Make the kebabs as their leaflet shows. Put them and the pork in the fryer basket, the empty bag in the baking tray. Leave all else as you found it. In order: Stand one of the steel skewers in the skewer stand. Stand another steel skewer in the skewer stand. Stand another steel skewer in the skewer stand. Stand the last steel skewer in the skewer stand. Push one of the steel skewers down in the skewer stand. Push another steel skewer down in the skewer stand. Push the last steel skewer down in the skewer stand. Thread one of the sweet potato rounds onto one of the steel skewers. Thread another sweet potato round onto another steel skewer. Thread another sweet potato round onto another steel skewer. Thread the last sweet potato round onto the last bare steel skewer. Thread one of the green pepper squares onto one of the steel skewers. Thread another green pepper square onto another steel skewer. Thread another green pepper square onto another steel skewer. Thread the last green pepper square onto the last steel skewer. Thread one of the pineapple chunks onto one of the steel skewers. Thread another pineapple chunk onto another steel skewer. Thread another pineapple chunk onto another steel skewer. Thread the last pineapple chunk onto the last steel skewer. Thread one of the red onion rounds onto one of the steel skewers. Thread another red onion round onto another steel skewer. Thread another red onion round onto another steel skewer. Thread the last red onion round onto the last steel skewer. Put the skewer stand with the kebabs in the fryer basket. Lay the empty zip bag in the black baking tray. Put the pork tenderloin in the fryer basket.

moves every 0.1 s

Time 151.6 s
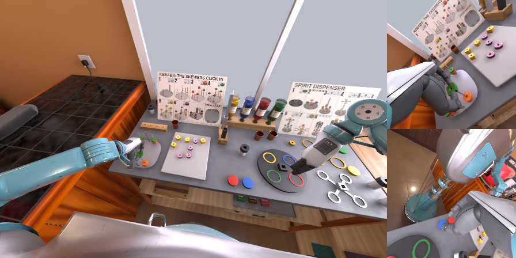C549 R591605296500600500411500454010t515529624i516565625m506544574e628568244 L441629323500600500485500401010t518471607i518437608m507455563e377573257 E509549

L500512499
L500516500
L500518500
L500522500
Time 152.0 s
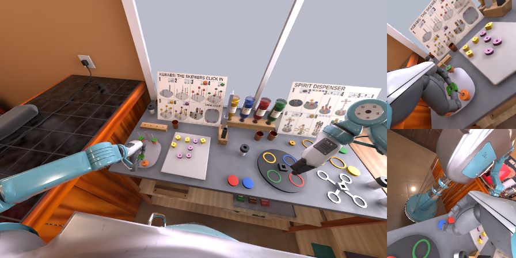C549 R591605296500600500411500454010t515529624i516565625m506544574e628568244 L441635323500600500485500401010t518471607i518437608m507455563e379576256 E509549

L500526500
L500525500
L500520500
L500512500
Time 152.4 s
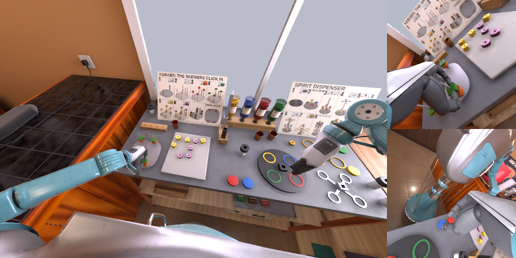C549 R591605296500600500411500454010t515529624i516565625m506544574e628568244 L441645323500600500485500401010t517471607i518437608m507455563e382581254 E509549

hold
hold
hold
L499500500t499498499i500505498
L499501500t500501500i500501500
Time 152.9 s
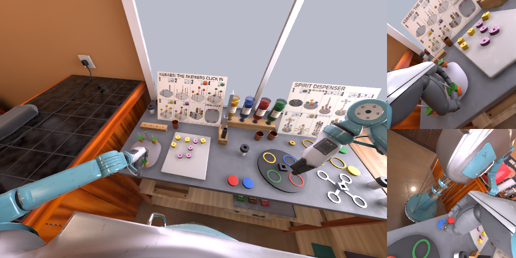C549 R591605296500600500411500454010t515529624i516565625m506544574e628568244 L441647323500600500485500401010t517471607i518436608m507455563e382581254 E509549

Li500499500
L500499500t500502500i500498500
L500488500t500502500i500497500
L500473500t500503500i500497499
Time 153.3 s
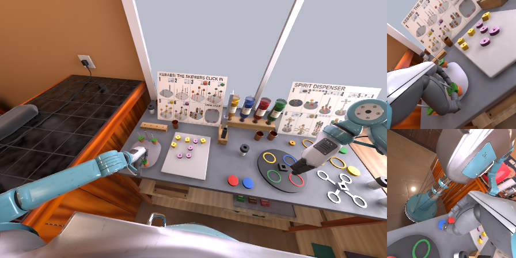C549 R591605296500600500411500454010t515529624i516565625m506544574e628568244 L441645323500600500485500401013t518473607i518434608m507455563e381581254 E509549

L500460500t499508500i499491499m500501504
L500455500t497510501i498489499m500501506e488475511
L501463501t498507500m500500506
L502474502i499496500m500500506
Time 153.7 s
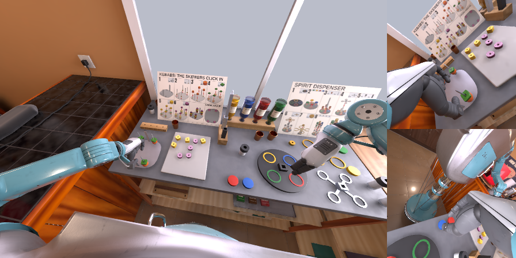C549 R591605296500600500411500454010t515529624i516565625m506544574e628568244 L441628323500600500485500401028t515483607i516424607m507456568e377572257 E509549

L506484506t501501499m500500506
L511492511
L515497516
L516499517
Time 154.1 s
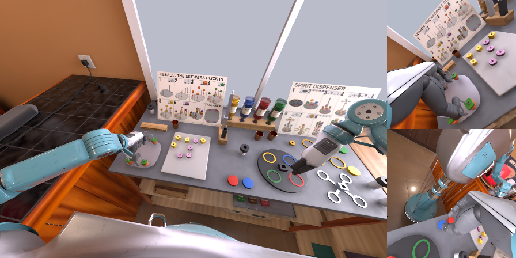C549 R591604296500600500411500454010t515529624i516565625m506544574e628568244 L445623328500600500485500401029t516483607i516422607m507456574e381576262 E509549

L510500511
L504500504
hold
L500500500
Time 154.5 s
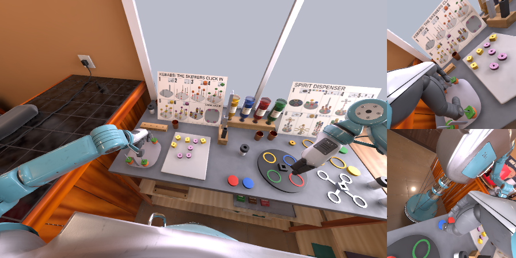C549 R591604296500600500411500454010t515529624i516565625m506544574e628568244 L448623330500600500485500401029t516483607i516422607m507456574e384579265 E509549

hold
Lt500502504i500497506m499500505
Lt503509512i500488514m499499521
Lt500518516i502478516m498478542
Lt496523512i504477509m498445544
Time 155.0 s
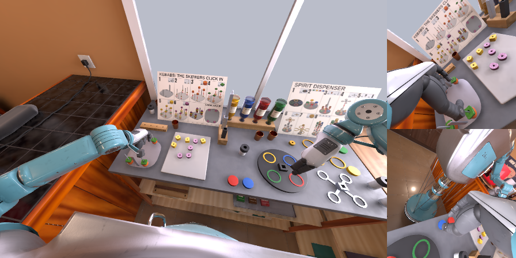C549 R591604296500600500411500454010t515529624i516565625m506544574e628568244 L448623330500600500485500401046t518492618i516409622m505454597e384579264 E509549

Lt498520505i505486503m499446529
Li504495500m500460509
Lt500505499i502499500m500482500
hold
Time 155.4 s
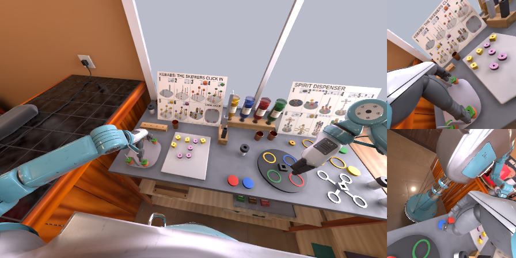C549 R591604296500600500411500454010t515529624i516565625m506544574e628568244 L448623330500600500485500401096t516512623i521394624m504397626e384579264 E509549

hold
L505503505500498500500t500490501i500509501m500506500
L511507511500495500500t500484501i500514501m500512500
L519511520500491500500t500484501i500514501m500512500
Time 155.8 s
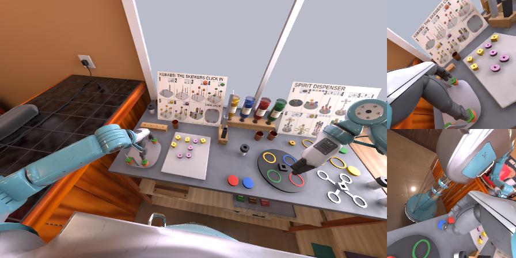C549 R591604296500600500411500454010t515529624i516565625m506544574e628568244 L450625333500600500488500401086t515504624i521403625m504400625e387583266 E509549

L526513527500488500500t500487500i500512500m500512500
L530514531500486500500t500487500i500512500m500512500
L531514532500485500500t500493500i500511500m500512500
L532514532500485500500t500494500i500505500m500511500
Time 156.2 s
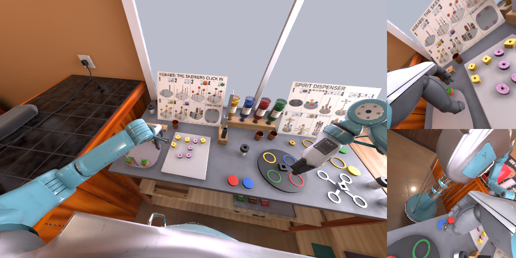C549 R591604296500600500411500454010t515529624i516565625m506544574e628568244 L462631345500600499508499400056t515488624i521419625m504416625e406594276 E509549

L532514532500485500500t500496500i500505500m500505500
L531514532501485500500i500503500m500504500
L530514530501486501500t500501500i500501500m500501500
L524512525501489501500t500496500i500503500m500503500
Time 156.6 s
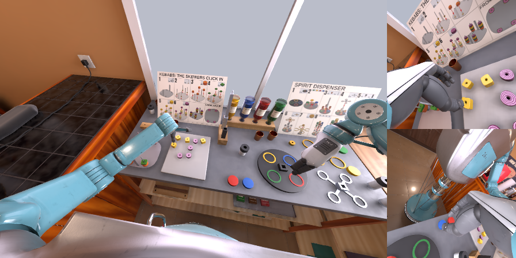C549 R591604296500600500411500454010t515529624i516565625m506544574e628568244 L475637358500600499529499404047t515485624i521423626m504422625e428597286 E509549

L517508518501492500500t500499500i500501500m500501500
L508504509501495500500t500496500i500503500m500501500
L503501503t499500500i500499500e503497503
Lt499500500
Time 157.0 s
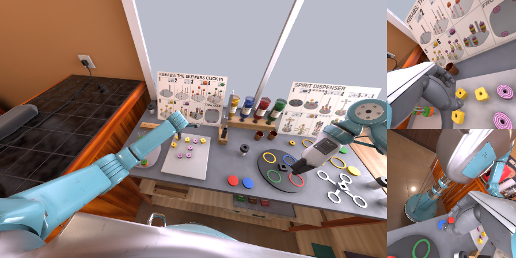C549 R591605296500600500411500454010t515529624i516565625m506544574e628568244 L480639363500600500537500407043t515483624i521425626m504423625e436596289 E509549

Lt500501500
hold
hold
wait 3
L499508501500502499500t500495500i500505500m500505500
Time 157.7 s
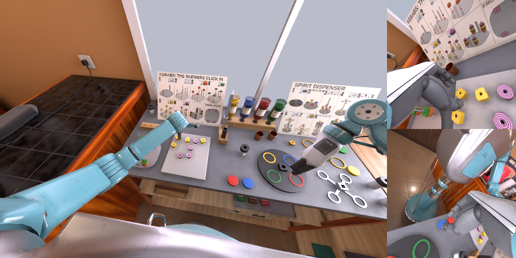C549 R591605296500600500411500454010t515529624i516565625m506544574e628568244 L480639363500600500536500407045t515483624i521423626m504424625e436596289 E509549

L499515502500504499500
L499519501500505500500t500495500i500505500m500505500
L500519500500505500500t500496500i500506500m500505500
L500515500t500496500i500505500m500505500
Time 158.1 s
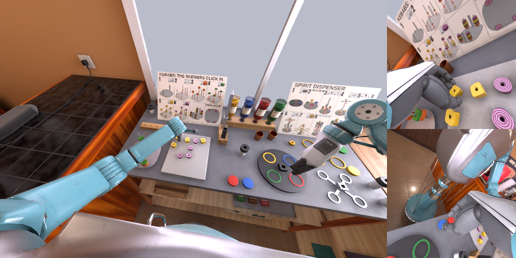C549 R591605296500600500411500454010t515529624i516565625m506544574e628568244 L480647364500600500530500405032t515478624i521431626m504430625e435597288 E509549

L500509501500501500500t500496500i500506500m500505500
L501504500t500496500i500506500m500505500
Lt500496500i500506500m500505500
Lt500496500i500506500m500505500
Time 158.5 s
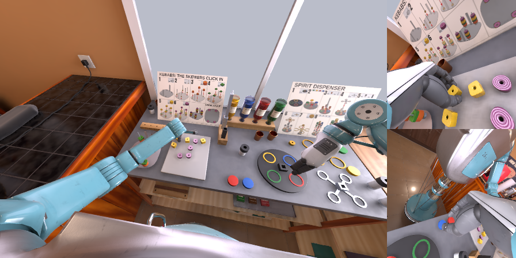C549 R591605296500600500411500454010t515529624i516565625m506544574e628568244 L480648364500600500529500404023t515474625i521436626m504437625e435597287 E509549

L500499500t500501500i500501500m500505500
L499490500t500501500i500500499m500505500
L498480500m500506500
L493475500500501500500t500495499i500504499m500501499
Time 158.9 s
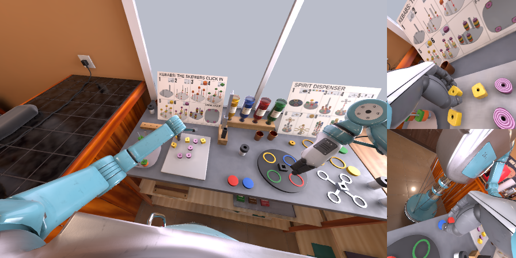C549 R591605296500600500411500454010t515529624i516565625m506544574e628568244 L479643364500600500529500404022t515476625i521437625m504441626e434597288 E509549

L487475500t501489498i500507499m500501499
L479476499500502500500t501485497i500509498m500502498
L471477498500502500500i499509497e470493499
L464476497500503500500t501486497i499510497m500505498
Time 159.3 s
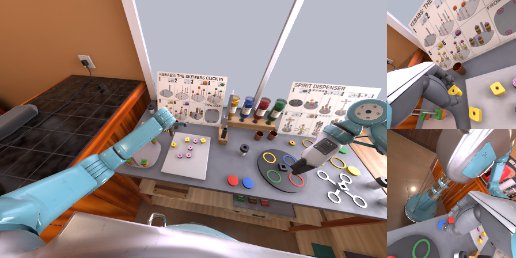C549 R591605296500600500411500454010t515529624i516565625m506544574e628568244 L469633363500600500526500404019t515474625i521438625m504440625e425595288 E509549

L460475497500503500500t501485496i499511497
L461479497499503500500
L463484497499503500500
L462491497500503500500t502485496
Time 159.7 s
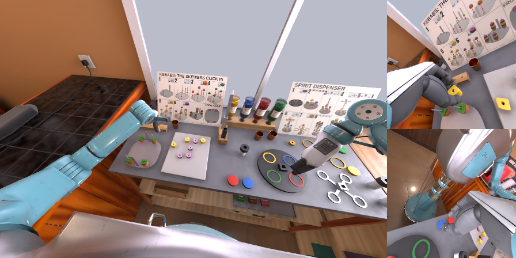C549 R591605296500600500411500454010t515529624i516565625m506544574e628568244 L453624362501600500522500402019t514474625i521438626m504441625e411591285 E509549

L458496497500503500500
L454500496500504500500
L452501496500504500500
L459501497500503500500e471484484
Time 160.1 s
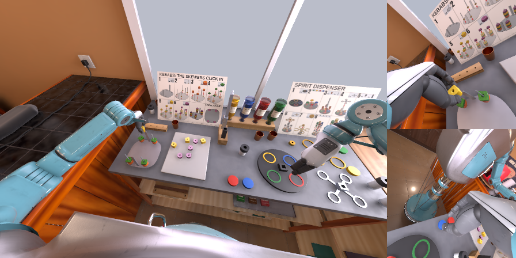C549 R591605296500600500411500454010t515529624i516565625m506544574e628568244 L433624360500600500517500401019t515473625i521438626m504441625e397586277 E509549

L470501498500502500500
L484501499
hold
hold
hold
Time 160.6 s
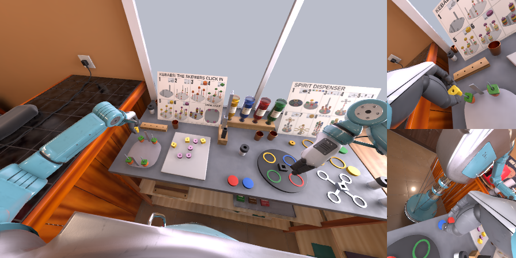C549 R591605296500600500411500454010t515529624i516565625m506544574e628568244 L428625360500600500515500401019t515473625i521438626m504441625e391582274 E509549

hold
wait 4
L499506501
L498512502
L498520502
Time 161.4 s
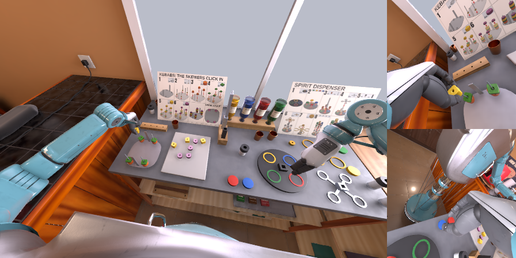C549 R591605296500600500411500454010t515529624i516565625m506544574e628568244 L427627360500600500515500401019t515473625i521438626m504441625e392583274 E509549

L499525501
L500528500
L501525499
L500516499
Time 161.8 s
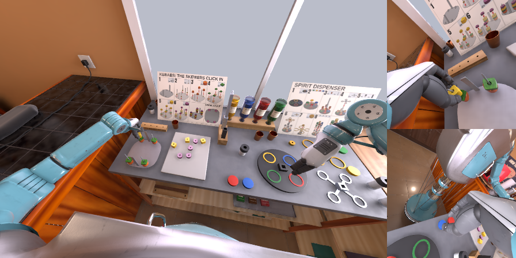C549 R591605296500600500411500454010t515529624i516565625m506544574e628568244 L427638360500600500515500401019t515473625i521438626m504440626e394587272 E509549

hold
hold
hold
L500501500t501493498i500506498m500502499
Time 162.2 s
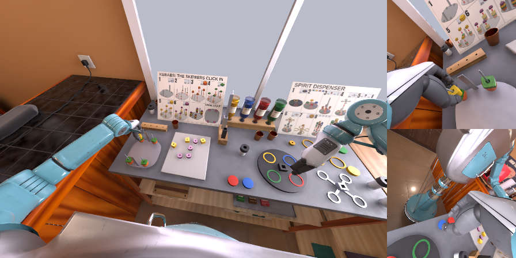C549 R591605296500600500411500454010t515529624i516565625m506544574e628568244 L427639360500600500515500401019t515473625i521438626m504440626e395587272 E509549

L500502500t500501500i500501500m500501500
L500502500i500499500m500499500
L500500500t500501500i500498500m500498500
L500488500t500501500i500497500m500497500
